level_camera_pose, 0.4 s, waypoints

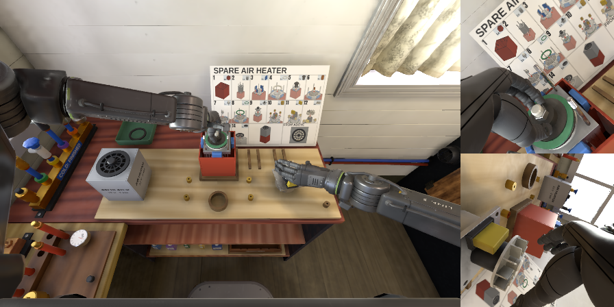R 190 505 335, -19 42 88, -98 -1 -21, 81, tips 13 -10 103, 18 89 104, 3 89 106, -10 90 102, -24 88 86. L -45 453 414, 12 99 1, -14 3 -99, 22, tips 11 -23 104, 19 -58 105, 5 -57 105, -9 -36 47, -18 -35 43. Base. Head 0 53. Camera 1431, 0 80 61, 100 0 0
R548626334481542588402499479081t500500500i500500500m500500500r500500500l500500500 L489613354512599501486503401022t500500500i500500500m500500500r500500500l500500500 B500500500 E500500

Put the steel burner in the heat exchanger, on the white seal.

R549638334481543588402499479081i499500500l501500501 L489610354513599501487503401026t500502500i499497500m500497500l501501500 B501500500
